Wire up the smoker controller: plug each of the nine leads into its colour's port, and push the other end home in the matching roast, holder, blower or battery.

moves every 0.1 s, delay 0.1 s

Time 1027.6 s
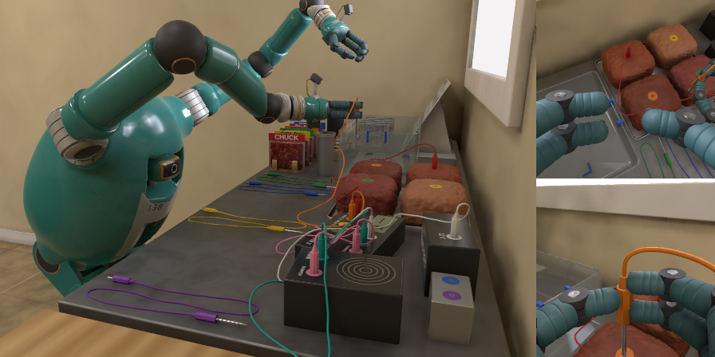C515 R556531525597506521522494403003t500488629i512508631m488509631e461493457 L561497566550566444425500433022t500520630i512481631m488480631e492503645

hold
hold
hold
hold
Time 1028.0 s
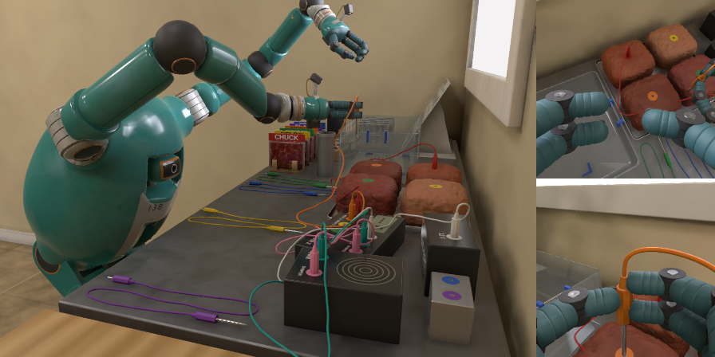C515 R556531525597506522522494403003t500488629i512508631m488509631e461493457 L561497565550566444425500433022t500520630i512481631m488480631e492503645

hold
R508502503
R517506505
R525517507
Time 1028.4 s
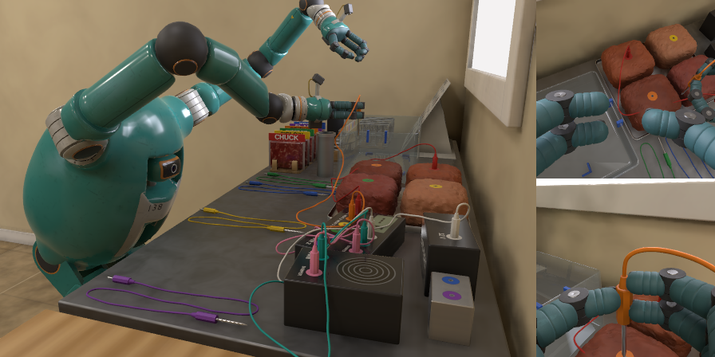C515 R558531526597506522522494403003t500488629i512508631m488509631e462494458 L560497565550566444425500433022t500520630i512481631m488480631e492503645

R529528508
R526527506
R518520504
R508510502
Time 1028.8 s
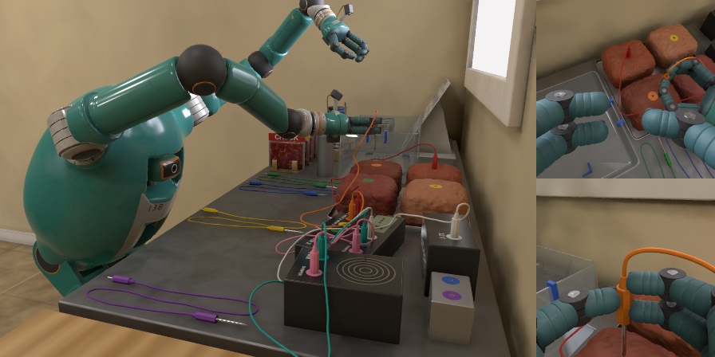C515 R569542529597506522522494403003t500488629i512508631m488509631e469503464 L561497565550566444425500433022t500520630i512481631m488480631e492503645

R502503501
hold
hold
R499509498
R498517496
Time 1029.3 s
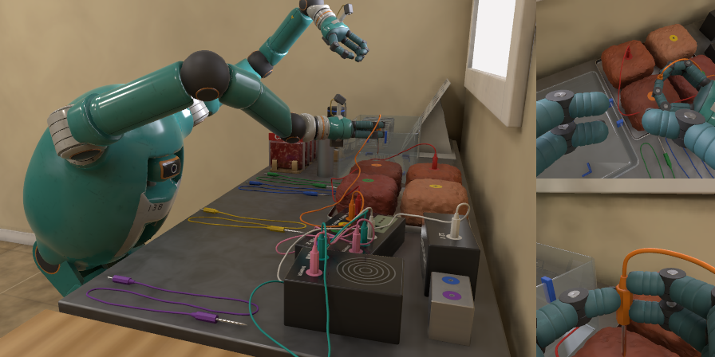C515 R571543529597506522522494403003t500488629i512508631m488509631e471506465 L560497565550566444425500433022t500520630i512481631m488480631e492503645

R498515497
R500509499
R500506500
R500507500
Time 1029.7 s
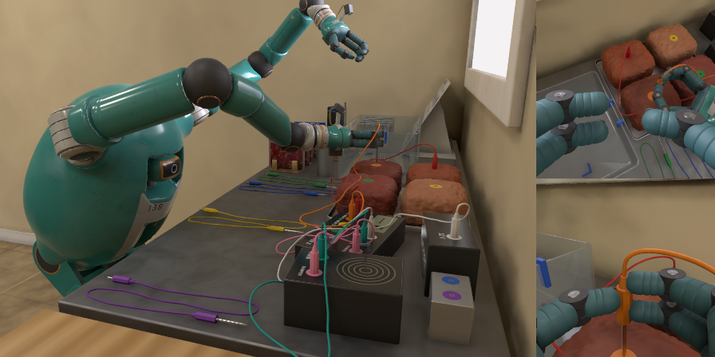C515 R570549529597506522522494403003t500488629i512508631m488509631e472510464 L561497565550566444425500433022t500520630i512481631m488480631e492503645

R500507500
R500506500
R500504500
hold
